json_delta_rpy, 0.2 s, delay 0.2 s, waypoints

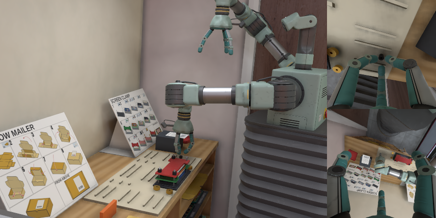R 382 1 512, 0 0 -100, 0 100 0, 142, tips 0 -82 147, 71 41 147, -71 41 147. L 502 57 47, 0 1 -100, 84 -54 0, 21, tips 0 18 147, 16 -9 147, -16 -9 146. Base. Camera -282 1517 577, 51 -84 -20, -85 -53 6

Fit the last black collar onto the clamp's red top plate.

{"right": {"position": {"x": 0.2, "y": -0.3, "z": 0.0}, "rotation": {"roll": 0.0, "pitch": -0.1, "yaw": 0.0}}, "left": {"position": {"x": -1.1, "y": 1.7, "z": -20.0}, "grip": 0.15, "index": {"index_x": -0.1, "index_y": 0.4, "index_z": -0.9}, "middle": {"middle_x": 0.2, "middle_y": 0.0, "middle_z": 0.0}}, "base": {"forward": 0.2, "left": -0.1, "turn_left": 0.0}}
